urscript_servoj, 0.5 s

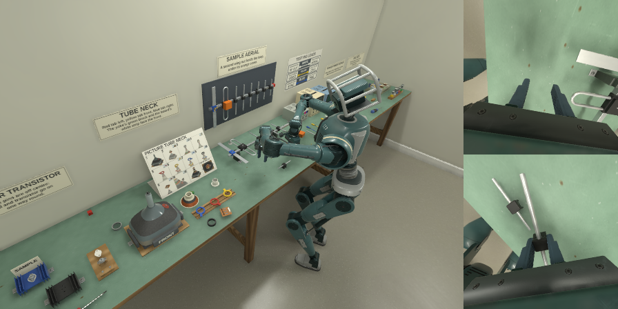R joints 86 35 -99 128 -99 83 -135, 311 -91 97, 0 0 -100, 76 -65 -1, 25. L joints 102 33 -111 104 -84 73 -44, 442 117 125, 1 -1 -100, 93 -38 1, 44. Torso joints 350. Base. Camera 63 1354 1113, 35 -72 -60, -90 -44 1
servoj([1.5001, 0.6063, -1.7250, 2.2385, -1.7333, 1.4522, -2.3531]) # right
rq_move(197) # right
servoj([1.7835, 0.5691, -1.9392, 1.8151, -1.4574, 1.2753, -0.7625]) # left
rq_move(152) # left
set_torso([0.350])
set_base([0.000, 0.000, 0.0000])

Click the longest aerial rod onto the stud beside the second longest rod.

servoj([1.5619, 0.6297, -1.6261, 1.8573, -1.5893, 1.5132, -2.2365]) # right
rq_move(217) # right
set_base([0.000, 0.000, -0.0002])
